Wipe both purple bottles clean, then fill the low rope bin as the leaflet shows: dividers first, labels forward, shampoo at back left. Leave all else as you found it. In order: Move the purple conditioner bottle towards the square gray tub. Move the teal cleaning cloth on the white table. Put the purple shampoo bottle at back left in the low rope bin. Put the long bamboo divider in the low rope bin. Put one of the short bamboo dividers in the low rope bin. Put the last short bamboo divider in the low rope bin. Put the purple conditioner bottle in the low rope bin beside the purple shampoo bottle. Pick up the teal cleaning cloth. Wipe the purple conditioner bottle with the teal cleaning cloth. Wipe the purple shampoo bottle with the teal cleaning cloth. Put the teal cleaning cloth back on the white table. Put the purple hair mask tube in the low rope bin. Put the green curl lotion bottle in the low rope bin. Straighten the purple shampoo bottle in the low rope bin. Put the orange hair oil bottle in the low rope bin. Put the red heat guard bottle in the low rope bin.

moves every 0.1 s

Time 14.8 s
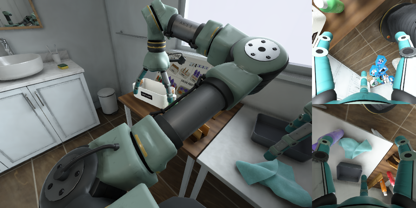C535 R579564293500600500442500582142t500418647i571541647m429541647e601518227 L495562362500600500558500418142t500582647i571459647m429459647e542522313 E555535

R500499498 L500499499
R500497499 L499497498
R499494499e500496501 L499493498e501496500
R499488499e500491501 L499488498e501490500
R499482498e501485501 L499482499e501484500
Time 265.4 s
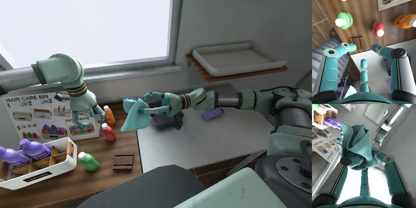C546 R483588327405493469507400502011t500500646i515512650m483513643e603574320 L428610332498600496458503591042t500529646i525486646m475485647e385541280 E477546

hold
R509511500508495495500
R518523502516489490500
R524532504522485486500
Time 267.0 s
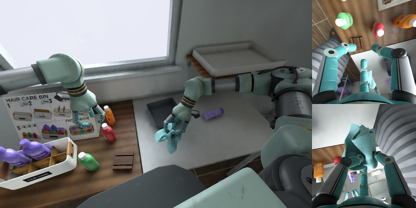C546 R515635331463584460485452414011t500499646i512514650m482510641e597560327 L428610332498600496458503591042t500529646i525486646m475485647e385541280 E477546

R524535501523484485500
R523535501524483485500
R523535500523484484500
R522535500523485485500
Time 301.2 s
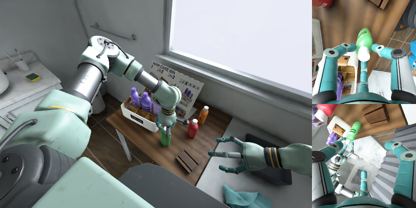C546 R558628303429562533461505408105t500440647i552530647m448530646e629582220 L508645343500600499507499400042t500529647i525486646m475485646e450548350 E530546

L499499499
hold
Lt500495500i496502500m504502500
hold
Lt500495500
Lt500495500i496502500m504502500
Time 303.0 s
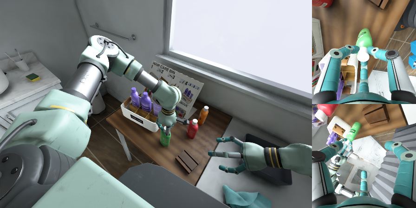C546 R558628303429562533461505408105t500440647i552530647m448530646e629582220 L508644343500600500507500400020t500517646i517490646m485491645e450547350 E530546

L499472499
L500461499
L500463499t500480490i474516483m524513485
L499477499t500477488i471517480m527514482
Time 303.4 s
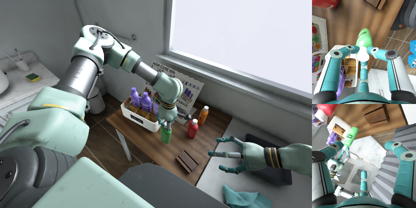C546 R558628303429562533461505408105t500440647i552530647m448530646e629582220 L508633343500600500507500400020t500517646i517490646m485491645e448539349 E530546

L499491499t500475486i469519477m530516479
hold
Lm529516479
hold
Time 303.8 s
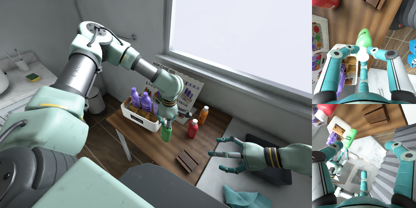C546 R558628303429562533461505408105t500440647i552530647m448530646e629582220 L508631343500600500507500400020t500516646i517489646m485491645e447538349 E530546

L499498499
L495483503500510500500
L490463508500525500500
L485447514500536500500
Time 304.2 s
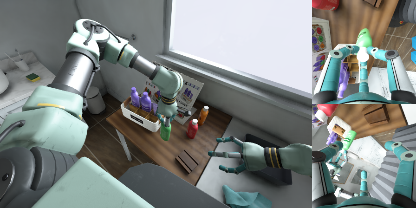C546 R558628303429562533461505408105t500440647i552530647m448530646e629582220 L507627344500600500496500400020t500516646i517489646m485491645e444535349 E530546

L483443515500541500500
L482446516500542500500
L483451517500543500500i468519476m529515479
L482458518499543500500
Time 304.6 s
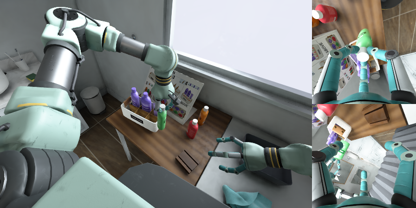C546 R558628303429562533461505408105t500440647i552530647m448530646e630582220 L501608350500600500447500415020t500516646i517489646m485491645e434528346 E530546

L481464520499544501500
L480471520500544501500
L479477521500544500500
L478484521500544500500
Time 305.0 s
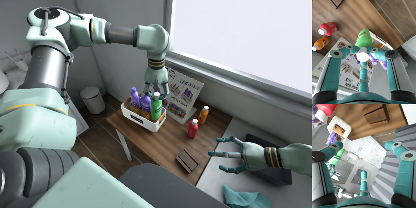C546 R558628303429562533461505408105t500440647i552530647m448530646e629582220 L494597358500600500411500455020t500516646i517489646m485491645e426528344 E530546

L477490522500544500500
L477495523500545500500
L477499524500545500500
L476505524500545501500m530514480
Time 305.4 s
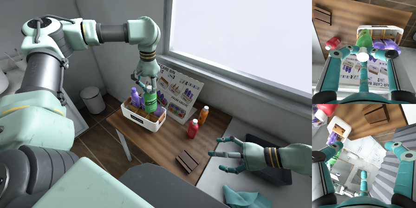C546 R558628303429562533461505408105t500440647i552530647m448530646e630582220 L486595366500600500400500509020t500516646i517489646m485491645e419534343 E530546

L476511525500544501500
L475517525500544500500
L475524525500544500500
L474531526500543500500
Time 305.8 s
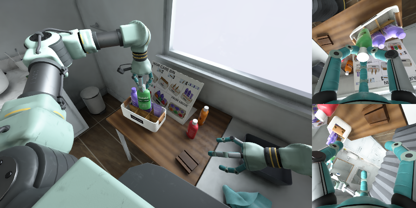C546 R558628303429562533461505408105t500440647i552530647m448530646e630582220 L477601376499600499420500560020t500516646i517489646m485490645e415543343 E530546

L474537526500542500500
L479530520500532500500
L488516510501518500500
hold
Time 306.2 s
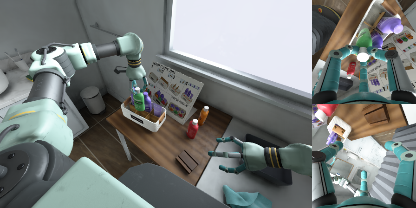C546 R558628303429562533461505408105t500440647i552530647m448530646e630582219 L470612383499600499450500587020t500516646i517489646m485490645e413552342 E530546

hold
hold
hold
hold
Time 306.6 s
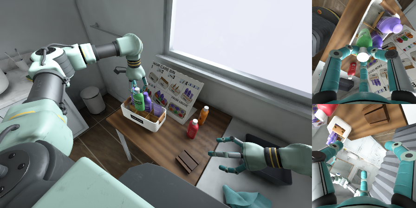C546 R558628303429562533461505408105t500440647i552530647m448530646e630582220 L470612384499600500451499587020t500516646i517489646m485490645e412552342 E530546

L501498499
hold
L502498498
L501498498i468518476
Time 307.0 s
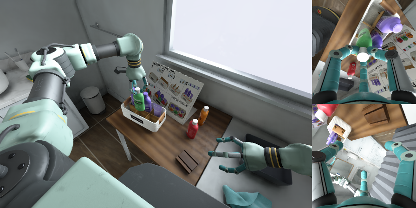C546 R558628303429562533461505408105t500440647i552530647m448530646e630582220 L470612384499600500451499587020t500516646i517489646m485490645e413552342 E530546

hold
hold
hold
L500508499499501500500
L500520500499502500500
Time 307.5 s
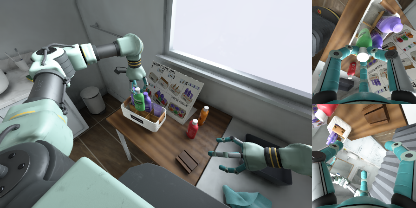C546 R558628303429562533461505408105t500440647i552530647m448530646e630582220 L470613384499600500451500587020t500516646i517489646m485490645e413553343 E530546

L501533500
L501540500
L500543499
L500543498
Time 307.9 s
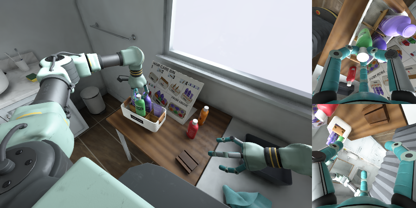C546 R558628303429562533461505408105t500440647i552530647m448530646e630582220 L470627384499600499452500588020t500516646i517489646m485490645e414560343 E530546

L500540498
L500536498
L500527498
L500519498
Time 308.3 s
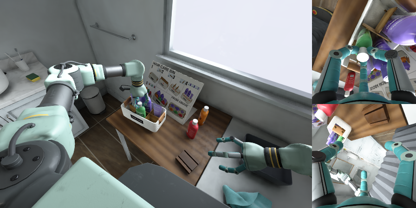C546 R558628303429562533461505408105t500440647i552530647m448530646e630582220 L470641384499600499452500588020t500516646i517489646m485490645e416567343 E530546

L500509498
L500503498
Lt500477486m530514479
hold
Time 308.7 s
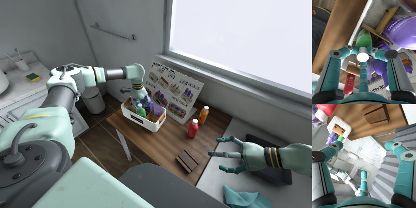C546 R558628303429562533461505408105t500440647i552530647m448530646e630582220 L470644384499600499452500588020t500516646i517489646m485490645e416568342 E530546

hold
Lt500488494i482510490m517507491
Lt500500501i499500500m500501500
Lt500502500i501499500m499500500
Lt500503500i502499500m498499500
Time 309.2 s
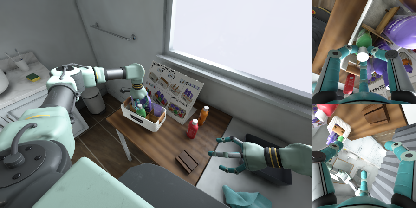C546 R558628303429562533461505408105t500440647i552530647m448530646e630582220 L470643384499600499452500588024t500518647i519488647m484489646e416568343 E530546

Lt500503499i502499499m497498499
L500499499t500509500i506497500m493496500
Lt500509500i507497500m493497500
Li504499500m494498501
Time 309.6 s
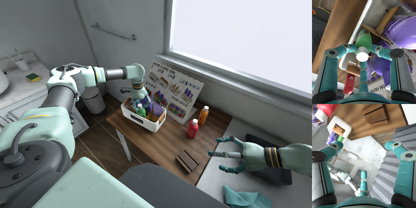C546 R558628303429562533461505408105t500440647i552530647m448530646e630582220 L470644384499600499452500588039t500527646i525485647m477486646e416568343 E530546

Lt500503500i501500500
hold
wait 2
L500490499
L500475499
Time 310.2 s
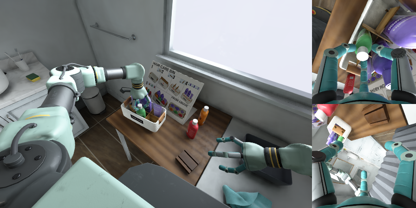C546 R558628303429562533461505408105t500440647i552530647m448530646e630582220 L470642384499600499452500588042t500529646i525485646m475486646e416568342 E530546

L500459499500499499500
L500448499500496499500
L497448504500493500500
L493455513500490500500
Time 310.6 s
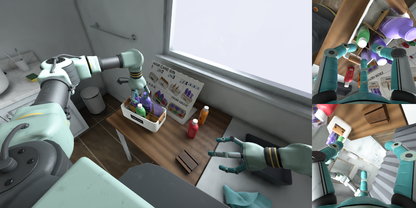C546 R558628303429562533461505408105t500440647i552530647m448530646e630582220 L470625385500600499448500585042t500529646i525485646m475486646e414560343 E530546

L487469527500486500500
L482484541500483500500
L479494551501483500500
L477498555501484500500
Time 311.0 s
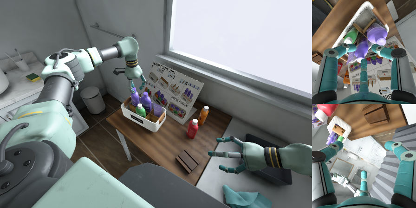C546 R558628303429562533461505408105t500440647i552530647m448530646e630582220 L464620400500600499432501573042t500529646i525485646m475486646e418557345 E530546

L480498545501488500500
L488498525
hold
hold
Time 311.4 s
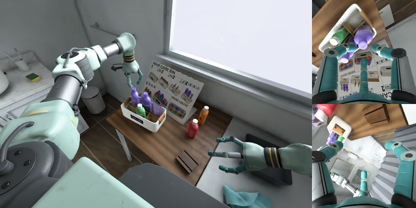C546 R558628303429562533461505408105t500440647i552530647m448530646e629582219 L459620409500600499426501567042t500529646i525485646m475486646e426558347 E530546

L499498498501500500500
L499499498
L499507498
L499520496501502500500e502508501
